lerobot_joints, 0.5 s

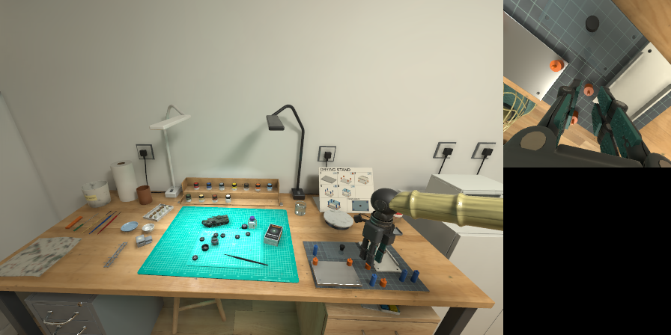R joints 152 70 15 112 -78 -72 15, 605 -535 71, -2 0 -100, 20 -98 0, 28. Torso joints 519. Base. Camera 142 -16 645, 91 -15 -38, -16 -99 0
{"j1.pos": 152.4, "j2.pos": 70.0, "j3.pos": 14.5, "j4.pos": 111.6, "j5.pos": -77.7, "j6.pos": -71.6, "j7.pos": 15.0, "grip.pos": 25, "t1.pos": 519.5, "forward.pos": 0.0, "left.pos": 0.0, "turn_left.pos": 0.0}

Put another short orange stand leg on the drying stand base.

{"j1.pos": 150.7, "j2.pos": 70.2, "j3.pos": 16.8, "j4.pos": 111.5, "j5.pos": -78.1, "j6.pos": -72.1, "j7.pos": -14.1, "grip.pos": 25, "t1.pos": 519.8, "forward.pos": 0.0, "left.pos": 0.0, "turn_left.pos": 0.0}
